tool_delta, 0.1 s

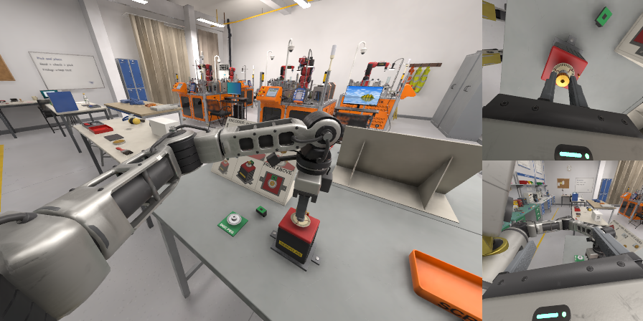R 204 6 58, -83 7 55, 52 -24 82, 110. L 154 300 306, 0 100 1, 45 -1 90, 24. Base. Camera 1305, 0 47 88, 100 0 0

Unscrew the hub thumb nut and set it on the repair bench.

R500500500 L518489491500501512476
